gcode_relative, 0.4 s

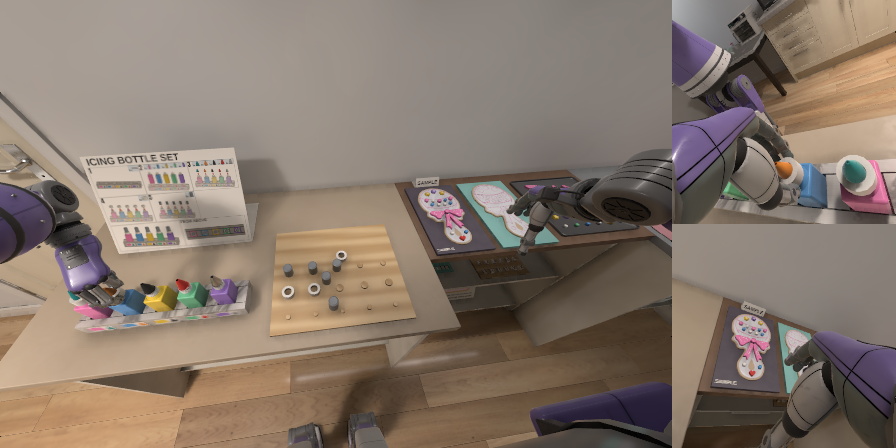R 332 -450 1062, 0 0 -100, 88 -48 0, 96, tips 15 -12 123, 21 106 124, 4 106 125, -13 107 122. L 383 458 941, 1 -1 -100, 90 45 0, 27, tips 15 -25 124, 24 -67 125, 6 -67 125, -10 -43 55. Base. Camera 84 -12 1430, 65 -10 -75, -15 -99 0

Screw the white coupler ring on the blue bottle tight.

T2 G91 G1 X0.2 Y-0.4 Z-0.3 A0.0 B-0.1 C2.5 S28.1
T2 M100 (thumb) -0.8 10.7 2.0
T2 M100 (index) 1.2 -6.6 1.7
T2 M100 (middle) 0.1 -5.6 1.7
